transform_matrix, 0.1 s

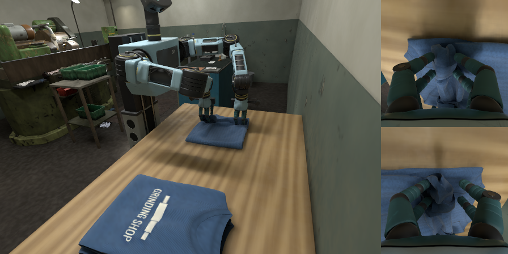R 267 99 45, -1 20 -98, -6 98 20, 50, tips 18 -33 131, 19 33 131, -19 34 131, -19 -33 131. L 451 113 46, -2 20 -98, 7 -98 -20, 32, tips 18 24 130, 19 -24 131, -19 -24 130, -19 25 131. Base. Camera 633 -865 536, -39 79 -47, 91 41 -6
right matrix: -0.998 -0.064 -0.014 0.267 -0.066 0.977 0.202 0.099 0.000 0.203 -0.979 0.045; gripper: 0.050; thumb: 0.018 -0.033 0.131; index: 0.019 0.033 0.131; middle: -0.019 0.034 0.131; ring: -0.019 -0.033 0.131
left matrix: 0.998 0.067 -0.020 0.451 0.069 -0.978 0.198 0.113 -0.006 -0.199 -0.980 0.046; gripper: 0.032; thumb: 0.018 0.024 0.130; index: 0.019 -0.024 0.131; middle: -0.019 -0.024 0.130; ring: -0.019 0.025 0.131
base: 0.000 0.000 0.000

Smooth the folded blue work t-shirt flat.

right matrix: -0.998 -0.064 -0.014 0.266 -0.066 0.977 0.201 0.099 0.001 0.201 -0.980 0.044; thumb: 0.018 -0.034 0.131; middle: -0.019 0.033 0.131; ring: -0.019 -0.035 0.131
left matrix: 0.998 0.067 -0.019 0.452 0.070 -0.978 0.197 0.111 -0.005 -0.198 -0.980 0.045; gripper: 0.048; thumb: 0.018 0.033 0.131; index: 0.019 -0.033 0.132; middle: -0.019 -0.033 0.131; ring: -0.019 0.034 0.132
